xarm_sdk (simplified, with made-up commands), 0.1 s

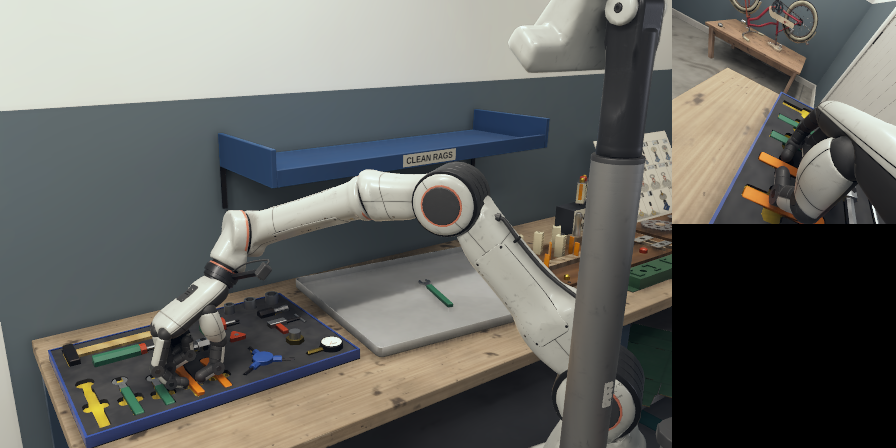R 481 524 836, -18 1 -98, -11 99 3, 2, tips 25 49 154, 26 82 157, 9 64 89, -15 61 79, -31 59 72. Base. Camera -526 694 1436, 87 -39 -29, -41 -91 -1
arm.set_servo_cartesian([480.8, 523.7, 836.1, 178.1, -10.4, -173.3])
arm.set_gripper_position(15)
arm.move_thumb(24.6, 49.3, 153.8)
arm.move_index(25.6, 82.1, 157.2)
arm.move_middle(9.1, 63.9, 88.7)
arm.move_ring(-14.7, 60.9, 79.4)
arm.move_little(-31.1, 59.4, 71.8)
base.move(0.0, 0.0, 0.0)

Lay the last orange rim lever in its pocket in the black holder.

arm.set_servo_cartesian([480.8, 523.0, 838.5, 178.1, -9.8, -173.3])
arm.set_gripper_position(41)
arm.move_thumb(24.6, 46.2, 153.8)
arm.move_index(24.6, 85.7, 157.2)
arm.move_middle(9.2, 64.0, 88.6)
arm.move_ring(-15.1, 61.4, 78.8)
arm.move_little(-30.4, 59.3, 71.8)
base.move(0.0, 0.1, 0.0)
